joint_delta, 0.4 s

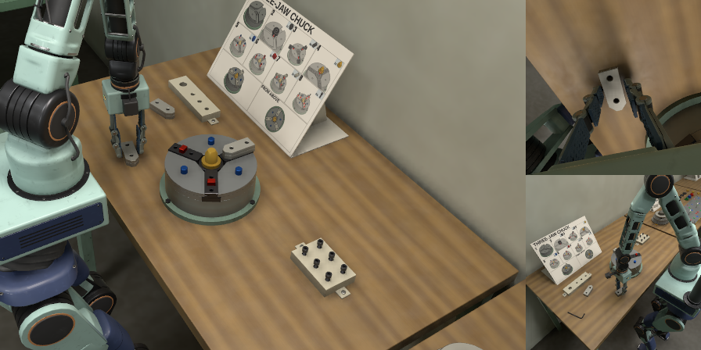R joints -30 30 8 138 -16 13 -25, 280 200 33, 0 1 -100, 98 -21 0, 40. Torso joints 396. Base. Camera -211 -955 1049, 47 59 -66, 82 -56 8

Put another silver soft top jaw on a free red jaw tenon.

R496507495500498492502478 B500500500
